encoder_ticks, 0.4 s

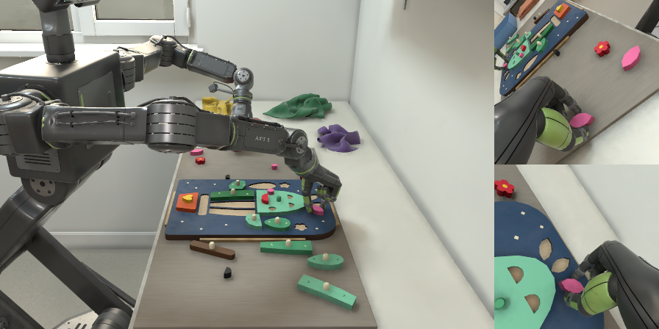R joints 96 2 -119 57 100 -34 17, 620 67 843, -1 -1 -100, 77 64 -1, 11, tips 15 28 125, 16 62 125, 7 45 62, -10 43 56, -22 42 51. L joints 84 92 -100 95 128 -71 -93, 329 435 830, 0 -1 -100, -10 99 -1, 10, tips 15 -29 124, 16 -65 125, 6 -43 74, -10 -40 66, -22 -39 60. Torso joints 356. Base. Camera 646 -957 1433, -18 89 -43, 98 20 1
3136,2069,697,2698,3188,1658,2243,11,15,28,125,16,62,125,7,45,62,-10,43,56,-22,42,51,3006,3091,905,3129,3502,1236,991,10,15,-29,124,16,-65,125,6,-43,74,-10,-40,66,-22,-39,60,356,0,0,2048

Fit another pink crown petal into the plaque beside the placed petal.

3166,2093,702,2738,3184,1643,2263,19,15,24,125,15,71,125,7,43,71,-10,42,59,-22,40,54,3006,3093,905,3131,3501,1237,991,0,15,-35,123,16,-59,124,6,-43,72,-10,-40,64,-22,-39,58,356,0,0,2048
